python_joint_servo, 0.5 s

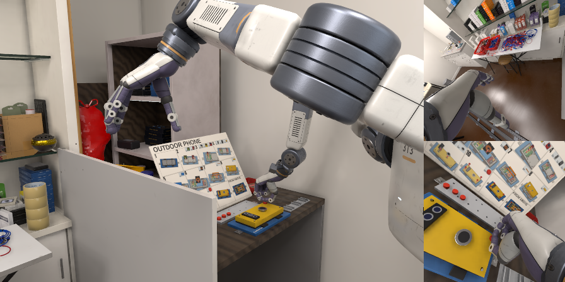R joints -25 130 -58 113 145 26 10, 287 -640 851, 1 0 -100, 72 -69 1, 0, tips 17 39 105, 20 50 106, 6 43 66, -10 40 59, -21 40 53. L joints 116 -2 -85 60 -102 89 -118, 618 -92 1225, 0 0 -100, -100 0 0, 96, tips 15 12 123, 21 -106 124, 4 -106 125, -13 -107 122, -28 -104 102. Torso joints 673. Base. Camera 498 531 1311, -1 -98 -18, -100 1 -1
right.servo_j([-0.430, 2.261, -1.009, 1.974, 2.528, 0.457, 0.176])
right.gripper.move(0.000)
right.move_thumb(0.017, 0.039, 0.105)
right.move_index(0.020, 0.050, 0.106)
right.move_middle(0.006, 0.043, 0.066)
right.move_ring(-0.010, 0.040, 0.059)
right.move_little(-0.021, 0.040, 0.053)
left.servo_j([2.028, -0.033, -1.481, 1.049, -1.782, 1.559, -2.066])
left.gripper.move(0.096)
left.move_thumb(0.015, 0.012, 0.123)
left.move_index(0.021, -0.106, 0.124)
left.move_middle(0.004, -0.106, 0.125)
left.move_ring(-0.013, -0.107, 0.122)
left.move_little(-0.028, -0.104, 0.102)
torso.move(0.673)
base.move(0.000, 0.000, 0.000)

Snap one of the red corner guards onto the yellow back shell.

right.servo_j([-0.427, 2.272, -1.012, 1.984, 2.531, 0.453, 0.178])
right.move_thumb(0.018, 0.034, 0.105)
right.move_index(0.018, 0.060, 0.106)
right.move_middle(0.006, 0.042, 0.070)
right.move_ring(-0.010, 0.040, 0.063)
right.move_little(-0.020, 0.039, 0.056)
left.servo_j([2.028, -0.032, -1.481, 1.051, -1.782, 1.559, -2.065])
base.move(0.000, 0.000, -0.001)
